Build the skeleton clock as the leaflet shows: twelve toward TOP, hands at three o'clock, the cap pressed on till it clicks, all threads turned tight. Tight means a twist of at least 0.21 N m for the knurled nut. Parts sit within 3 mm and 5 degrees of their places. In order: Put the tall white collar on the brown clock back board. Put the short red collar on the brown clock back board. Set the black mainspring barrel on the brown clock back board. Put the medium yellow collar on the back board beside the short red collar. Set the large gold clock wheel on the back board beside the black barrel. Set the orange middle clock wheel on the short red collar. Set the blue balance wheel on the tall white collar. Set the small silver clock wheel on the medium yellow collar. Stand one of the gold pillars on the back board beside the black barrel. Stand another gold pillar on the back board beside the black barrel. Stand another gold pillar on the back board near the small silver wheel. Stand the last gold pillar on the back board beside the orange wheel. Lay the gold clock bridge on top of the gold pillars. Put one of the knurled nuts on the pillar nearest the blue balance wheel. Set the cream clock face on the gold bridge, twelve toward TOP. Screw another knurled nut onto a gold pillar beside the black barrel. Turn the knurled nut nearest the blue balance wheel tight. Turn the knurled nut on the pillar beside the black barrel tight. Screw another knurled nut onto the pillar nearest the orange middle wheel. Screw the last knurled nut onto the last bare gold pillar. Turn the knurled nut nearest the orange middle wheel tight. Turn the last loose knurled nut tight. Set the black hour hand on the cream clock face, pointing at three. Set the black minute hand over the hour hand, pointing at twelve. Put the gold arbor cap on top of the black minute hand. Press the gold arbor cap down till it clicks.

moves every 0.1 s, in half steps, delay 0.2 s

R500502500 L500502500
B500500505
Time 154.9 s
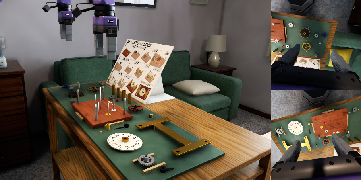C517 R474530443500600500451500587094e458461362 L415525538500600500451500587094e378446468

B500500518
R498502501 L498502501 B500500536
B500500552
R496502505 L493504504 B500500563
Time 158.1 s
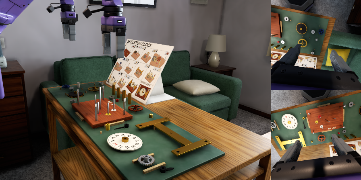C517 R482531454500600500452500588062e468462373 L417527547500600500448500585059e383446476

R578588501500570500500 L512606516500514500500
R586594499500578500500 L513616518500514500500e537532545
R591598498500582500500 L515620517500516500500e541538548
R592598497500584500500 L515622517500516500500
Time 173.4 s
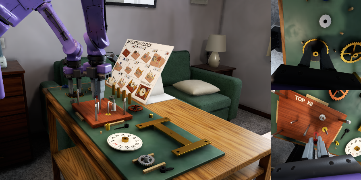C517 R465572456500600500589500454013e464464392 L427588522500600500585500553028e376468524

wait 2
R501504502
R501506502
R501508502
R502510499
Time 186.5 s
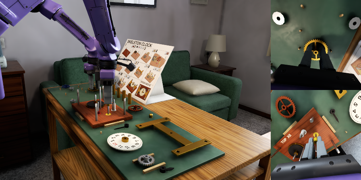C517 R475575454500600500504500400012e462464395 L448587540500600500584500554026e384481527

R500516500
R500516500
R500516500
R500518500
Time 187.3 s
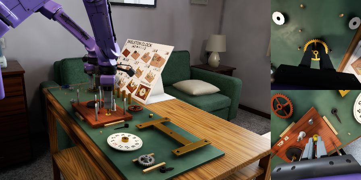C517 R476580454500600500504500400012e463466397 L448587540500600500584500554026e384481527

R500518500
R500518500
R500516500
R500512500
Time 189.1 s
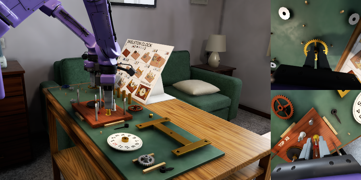C517 R476577454500600500502500400022e462465396 L450581536500600500583500555013e384476525

R591476510500540500500e513514499 L527434383500488500500
R593492511500540500500e520526509 L527436380498488501500
R596506511500542500500e521534515 L527440380498488501500
R591518510500540500500 L530446376498488501500
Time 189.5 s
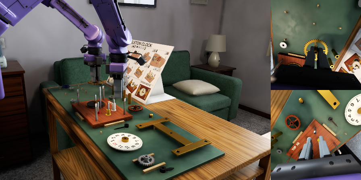C517 R489568456500600500483500402022e464465394 L454569516500600501579499561013e387465513

R583528510500536500500 L529454372500486500500
R569532509500530500500 L531460371500486500500
R554528507502524499500 L530466369500486500500e524480432
R535520504501516497500 L528474373497488499500e526488435
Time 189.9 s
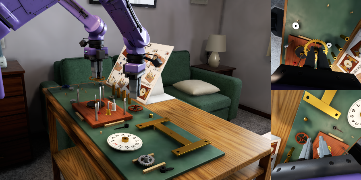C517 R504571458499600500462499408022e468473398 L459560495500600501575500567013e390459502

L526484381497490499500e525494438
R507506500 L521494400499490498500e524498443
L517504424
L510510452500496500500
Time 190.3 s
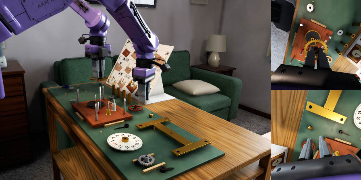C517 R510573459500600500453500412022e469476399 L464556475500600500570500571013e395458491

L506510475
hold
hold
hold
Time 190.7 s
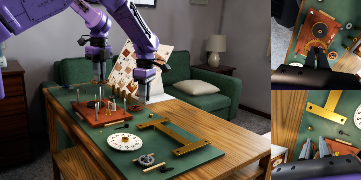C517 R510574459500600500453500412022e469476399 L466557467500600500568500573013e397459487

hold
hold
L500504500500498500500
L500506500
L500508500
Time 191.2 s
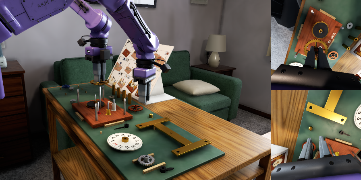C517 R510574459500600500453500411022e469476399 L466557467500600500568500573013e398459487

L500510500
L500510500
L500510500
L500510500
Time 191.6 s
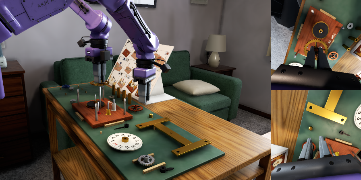C517 R510574459500600500453500411022e469476399 L466558467500600500567500574013e398459487

L498510501
L498512501
L500512500
L500512500
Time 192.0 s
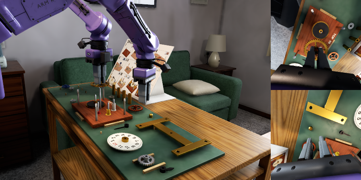C517 R510574459500600500453500411022e469476399 L466559467500600500567500574013e398460487

L500510500
hold
hold
hold
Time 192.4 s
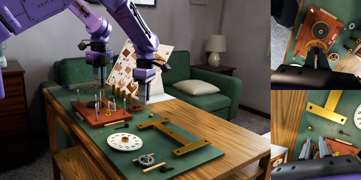C517 R510574459500600500453500411022e469476399 L466561467500600500567500574013e399460487

L500518500
L500538500
L500562500
L500578500
L500582500
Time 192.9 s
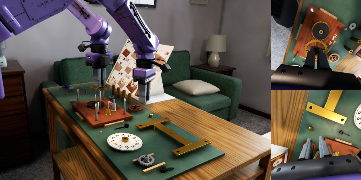C517 R510574459500600500453500411022e469476399 L466563467500600500568500574013e400461487

L499578498
L500564500
L500550500
L500534500
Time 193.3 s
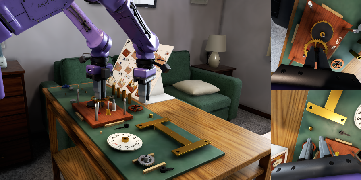C517 R510574459500600500453500411022e469476399 L466577467500600500568500574013e406469486

L498522501
hold
hold
hold
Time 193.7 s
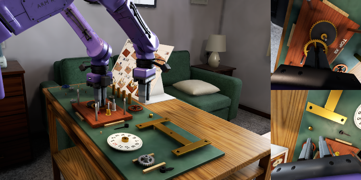C517 R510574459500600500453500411022e469476399 L466582467500600500567500574013e408471485

R498502501500500500504 L500502500500500500513
hold
hold
hold
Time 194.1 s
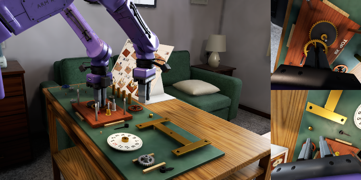C517 R510574459500600500453500412026e469476399 L466582467500600500568500574026e408471485

L499498498
L499480498
R499502503 L498456501
R496506512 L496424505
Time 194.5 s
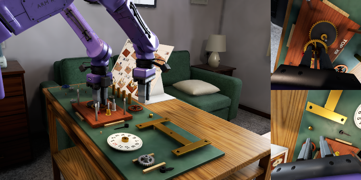C517 R510574459500600500453500411026e469476399 L466582467500600500568500574026e408470485

R488512526 L491404512
R478520541 L478404532500504500500
R473526556 L459424560500506500500
R470530563 L442462585498508501500
